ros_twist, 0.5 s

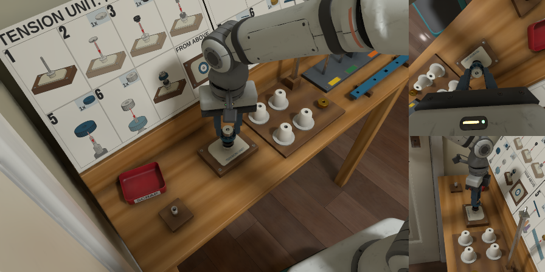R 457 175 97, -1 0 -100, 32 95 0, 31. Camera 53 379 676, 56 -21 -80, -41 -91 -6

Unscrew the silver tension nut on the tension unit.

twist: {linear: {x: 0.001, y: 0.000, z: -0.001}, angular: {x: -0.01, y: 0.00, z: -2.04}}
gripper: {position: 0.031}
